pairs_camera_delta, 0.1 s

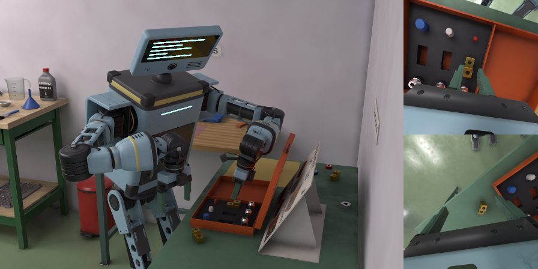R -91 230 1623, 0 95 32, 67 -24 70, 110. L 128 226 1821, -25 89 38, 29 -30 91, 31. Base. Camera 1739, 0 -95 -32

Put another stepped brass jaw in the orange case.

R: position x=+0 y=+0 z=+1 | L: position x=+17 y=-21 z=+36 rotation rx=-0.5 ry=-3.2 rz=-2.9 | base forward=+0 left=+0 turn_left=+0.0
